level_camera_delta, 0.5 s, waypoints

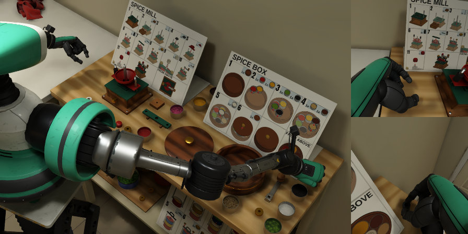R 450 1158 855, 19 84 51, 93 0 -36, 5, tips 15 32 124, 16 59 126, 7 45 63, -10 42 56, -22 42 51. L -381 1106 1389, 60 74 -30, -46 1 -89, 15, tips 15 -26 124, 15 -69 125, 7 -43 74, -10 -41 66, -21 -39 59. Base. Camera 1231, 0 72 69, 100 0 0

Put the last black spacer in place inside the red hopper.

R307455559499461499495t501508498i501492498m500500500r500501500l500500500 L500500500500500500499t500500500i500500500m500500500r500500500l500500500 B500500500
